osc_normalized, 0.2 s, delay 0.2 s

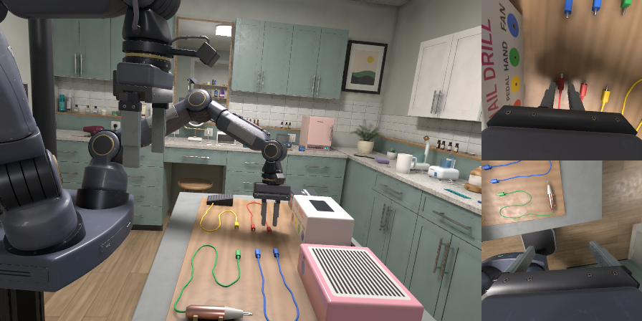R 365 -362 1167, 0 0 -100, 0 -100 0, 110. L 612 86 889, 1 -17 -98, -100 -5 0, 24. Base. Camera 507 -807 1249, 0 98 -19, 100 1 8

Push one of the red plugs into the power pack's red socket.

[0.000, 0.000, 0.000, 0.000, 0.000, 0.000, -1.00, -0.001, -0.002, -0.005, 0.000, 0.000, 0.000, 0.56, 0.000, 0.000, 0.000]
